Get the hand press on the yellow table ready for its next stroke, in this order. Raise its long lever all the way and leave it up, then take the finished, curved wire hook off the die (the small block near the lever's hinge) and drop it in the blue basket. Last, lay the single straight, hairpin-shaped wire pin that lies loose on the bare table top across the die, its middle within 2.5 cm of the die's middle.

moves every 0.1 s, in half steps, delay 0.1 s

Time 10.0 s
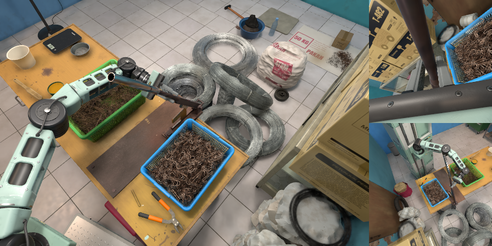C559 R490675384587527459451553431023e391643338

R544458540470468504500
R542462542470466504500e514492500
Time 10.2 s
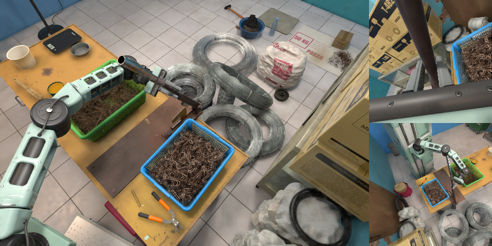C559 R493672388591524465458545421023e393642338

R542466542472466504500
R538470542474464504500
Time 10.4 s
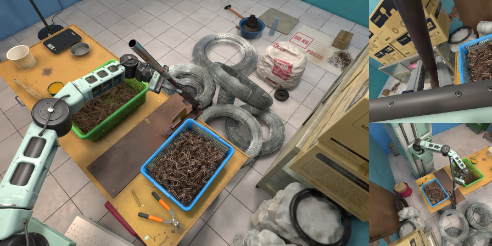C559 R497669392593523473466536413023e395641338

R538472542474464506500
R536476544474464506500
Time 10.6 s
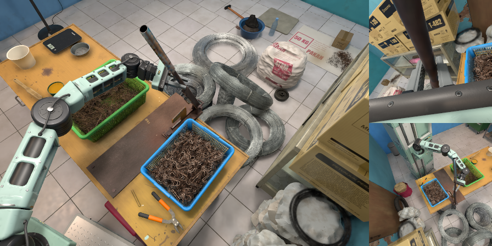C559 R501667396596523482476528407022e395640338

R536478544476464506492
R532480544478462506500
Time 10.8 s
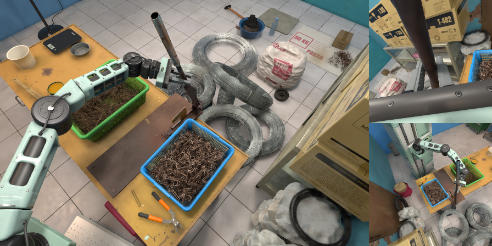C559 R504665400597524490486519403022e397638337

R530482542478462506500
R526484540480462504500
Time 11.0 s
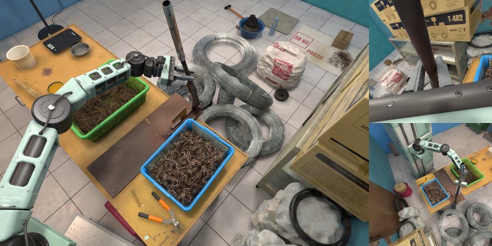C559 R507664403597525498494514401022e398635337

R524484542480460502500
R524486542480458502500
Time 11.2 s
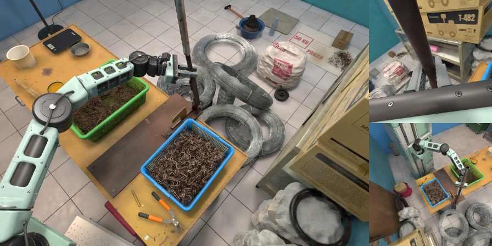C559 R511663408596527511509506401019e400633337

R526486544482458502496
R532488550482458500500
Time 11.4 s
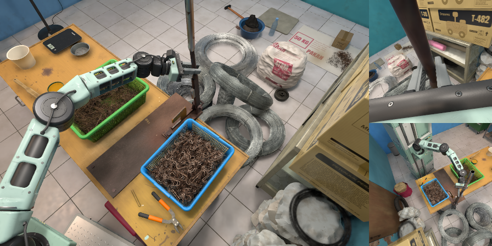C559 R513663412593528522522501403018e402631336

R538490554484458498500
R540494552490462494500
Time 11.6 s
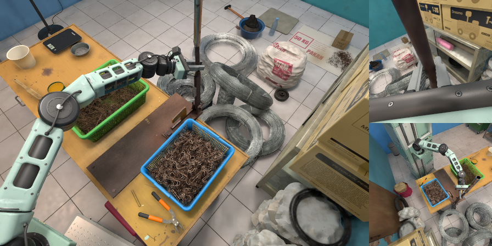C559 R517662417590530532535496406018e407629335

R536496546496466490500
R532498540500474488500
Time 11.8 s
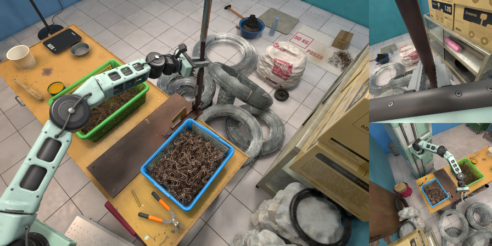C559 R521663422586530542546493412018e414629334

R528498536502478488500
R524500528502486488500
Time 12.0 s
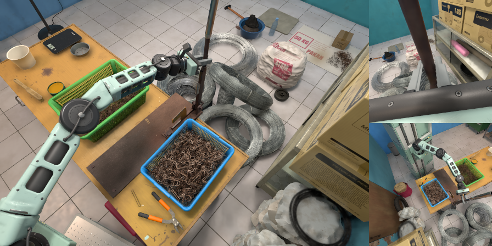C559 R524663426583527550553491416018e420632332

R518500520504490490522
R510498508502494492500
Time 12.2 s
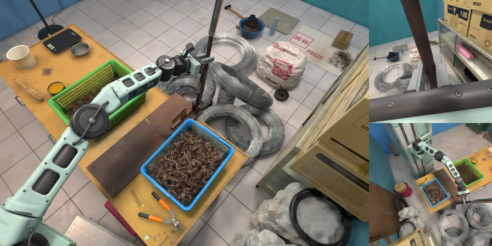C559 R526663429581524554557491419018e426637331

hold
hold
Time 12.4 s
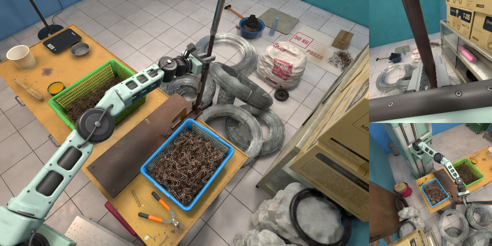C559 R527663430580522556559491420018e429640329

hold
hold
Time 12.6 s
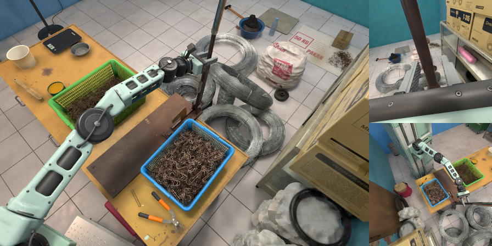C559 R528663430580522556559490420040e429640329

hold
hold
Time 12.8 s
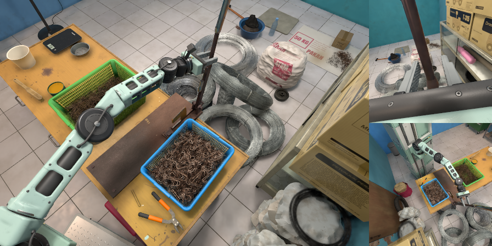C559 R528663430580522556559490420040e429640329

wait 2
R494496500
hold
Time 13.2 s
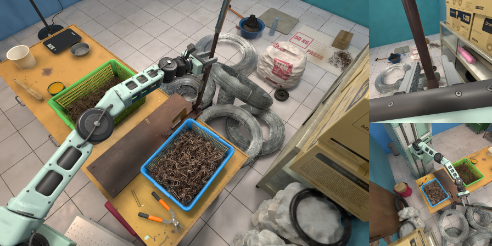C559 R528663430580521556559490420040e429640330

hold
hold
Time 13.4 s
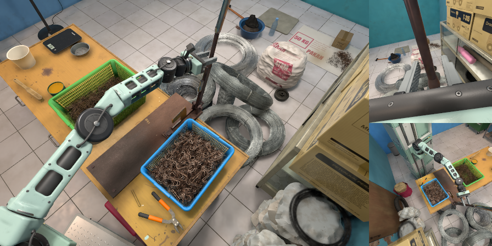C559 R527663430580521556559490420040e428640330

R488498492500502502500
R476498482498502502500
R452500468494502504500
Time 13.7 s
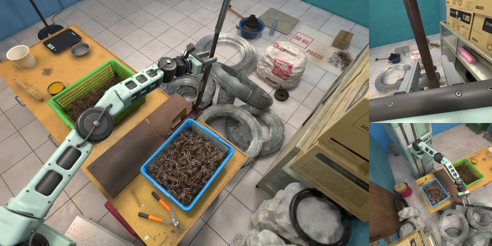C559 R527663430580522556559490420040e427639330

R438508452490504506472
R426528442488506508500
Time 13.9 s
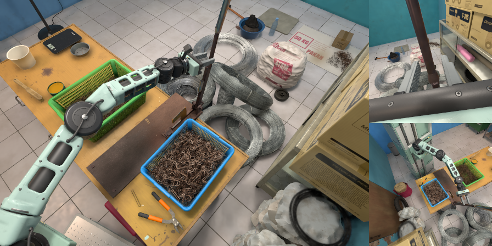C559 R523664427580523555558489419040e419635333

R428550436486506508500
R430570436488506508500
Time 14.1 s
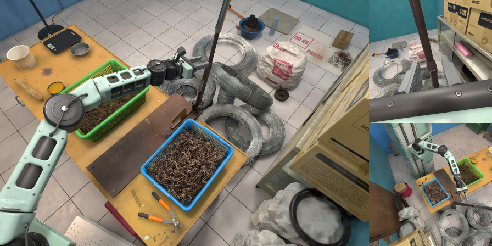C559 R517665422581527553557487419040e407630335

R436576438488506508500
R436582438488506506500
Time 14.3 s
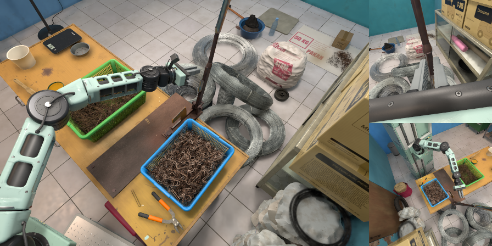C559 R510671416581532550556486419012e397629336

R440578438488506506500
R438580438490506506500
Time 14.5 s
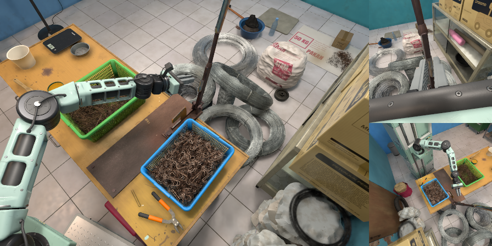C559 R505677412581534548555484418012e389631337

R440580438490506508500
R436582440490506508500
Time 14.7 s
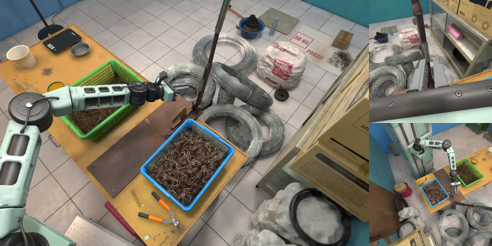C559 R498687404581538544554482418012e381634337

R440578440488506506500
R438578440488506506500
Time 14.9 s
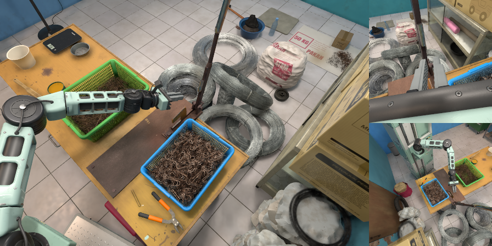C559 R492695398581542542553481417012e375637336

R440578438488506506500
R438578438490506508500
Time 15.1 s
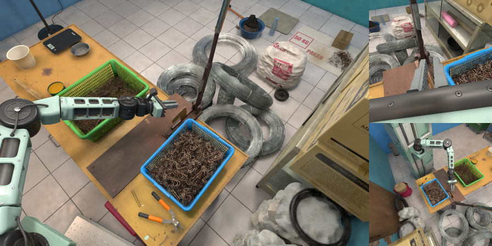C559 R486703393581545539552478417012e369640336

R440580440490504508500
R454578452490504506500
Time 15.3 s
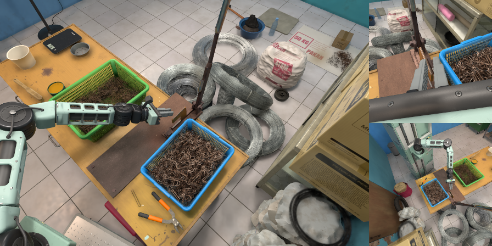C559 R481711387580548535551476417012e363643334

R472576466490504506500
R492560482492504504500
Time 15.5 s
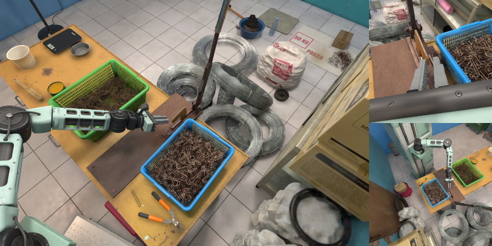C559 R476718382580551533550475417012e359647333

R502538494
R504518500498502502500
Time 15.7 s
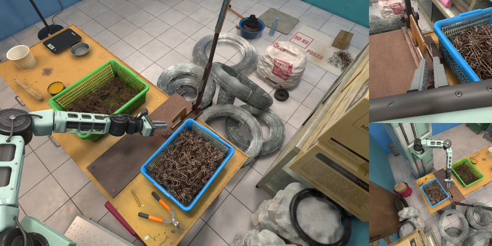C559 R474725380579553530550473417012e360650333

hold
hold
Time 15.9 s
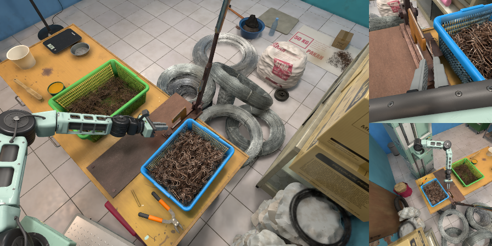C559 R475728380579554529549473417012e361651333

hold
hold
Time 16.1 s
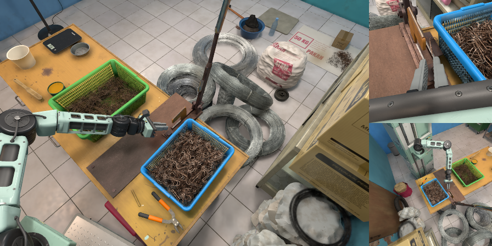C559 R475728380579554529549473417012e362651333

hold
R502496498
R504496498
hold
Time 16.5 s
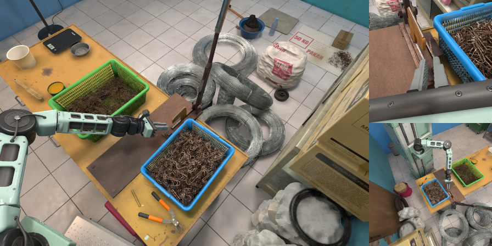C559 R475728380579554529549473417012e362650334

hold
R498498498
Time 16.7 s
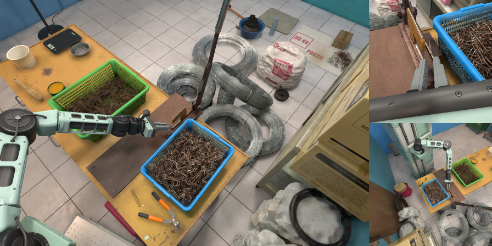C559 R476727380579554529549473417012e362650334

hold
R502502500
R512510504500498498500
R528524508
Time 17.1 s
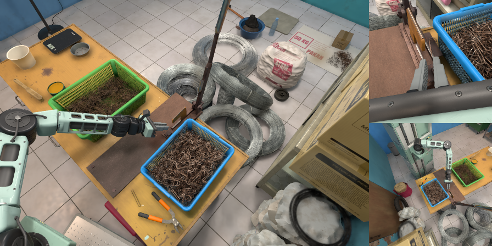C559 R476728380579554529549473417012e362651334

R546538514
R552540518500498500500
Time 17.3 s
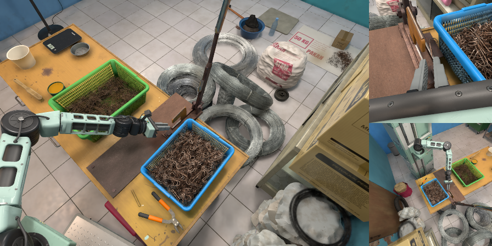C559 R478730381579554530550472418012e364654334

R546532516
R534522512
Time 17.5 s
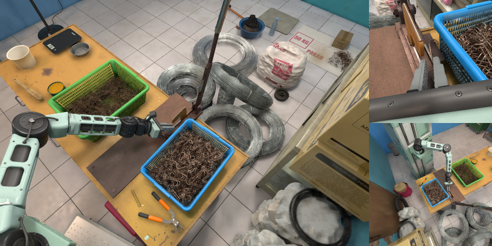C559 R483734382579554530550472418012e370658335

R526514510
R516510506
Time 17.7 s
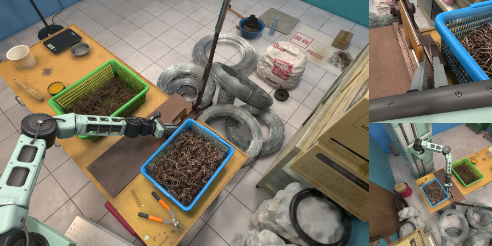C559 R487737384579554530550472418012e374660335

R508502500
hold
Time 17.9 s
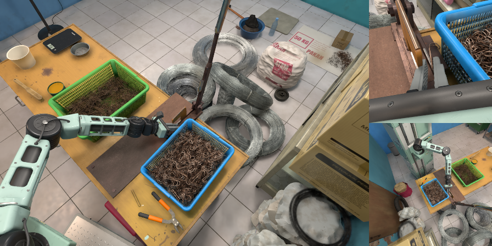C559 R489738385579554530550472418012e377661336

hold
R498498500500500500497
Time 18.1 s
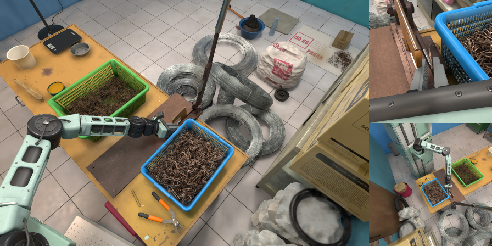C559 R489738385579554530550472418012e377661336

R498498500500500500497
hold
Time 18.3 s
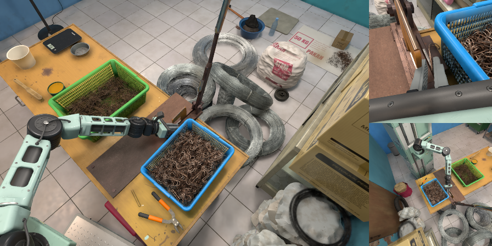C559 R489738385579554530550472418012e377661336

hold
R500498498500500500497
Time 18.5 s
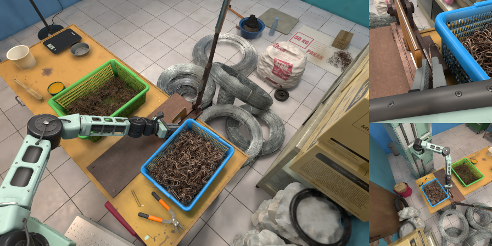C559 R489738385579554530550472418009e377661336

hold
R498498498500500500497
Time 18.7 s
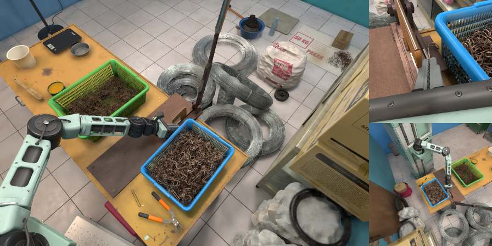C559 R489738385579554530550472418002e377661336

hold
hold
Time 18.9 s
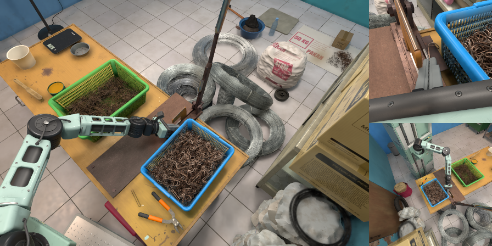C559 R489738385579554530550472418000e377661336

hold
R490490496
R478482490
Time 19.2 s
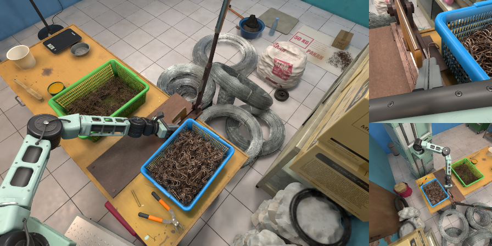C559 R489738385579554530550472418000e377661336

R456466484
R440452476
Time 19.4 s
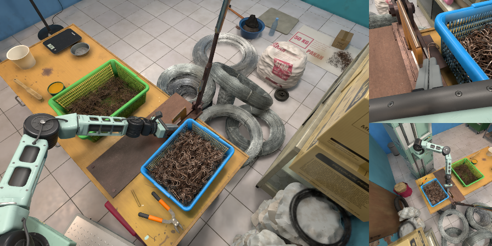C559 R487736384579554530550472418000e375660336

R434428474502506502500
R446414474504512506500
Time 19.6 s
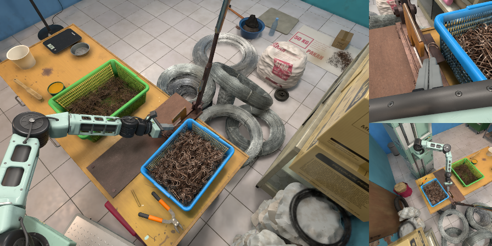C559 R481732381579554530550472418000e369657335

R482416470510520510500
R518436462512528514500
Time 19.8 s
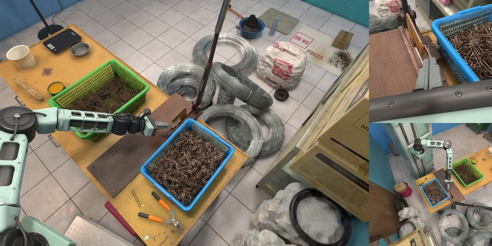C559 R476723379579555528547475415000e363648334

R552462454514534516500
R566482454514534516500
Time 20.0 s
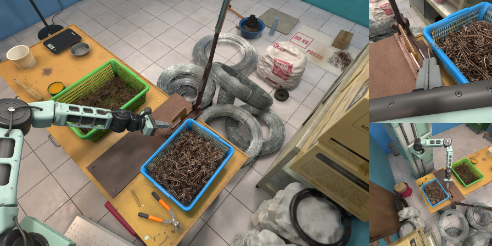C559 R479718375579558522539481410000e365637334

R574496450514534516500
R574500450514534516500
